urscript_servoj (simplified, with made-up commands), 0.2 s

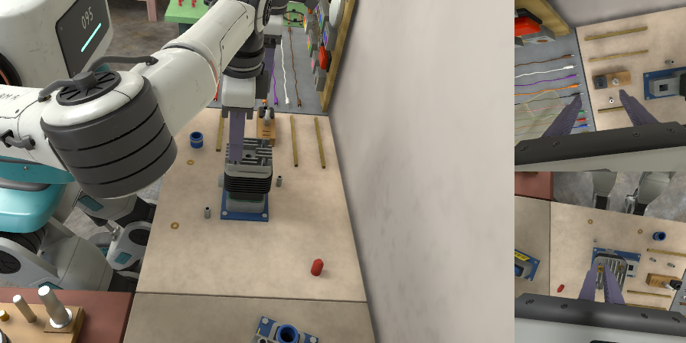R joints 111 30 -97 107 -72 88 -105, 406 -92 171, 0 0 -100, -1 100 0, 14. L joints 123 42 -122 102 -68 77 -129, 460 220 139, 0 0 -100, 0 -100 0, 86. Torso joints 279. Base. Camera 417 -621 644, 4 71 -70, 100 2 8
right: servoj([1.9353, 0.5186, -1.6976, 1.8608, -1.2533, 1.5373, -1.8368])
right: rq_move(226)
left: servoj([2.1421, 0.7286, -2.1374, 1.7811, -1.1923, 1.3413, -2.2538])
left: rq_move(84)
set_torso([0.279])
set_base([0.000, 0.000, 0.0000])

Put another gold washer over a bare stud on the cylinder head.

right: servoj([1.9341, 0.5187, -1.6987, 1.8625, -1.2550, 1.5358, -1.8350])
right: rq_move(243)
set_base([0.000, 0.000, 0.0004])
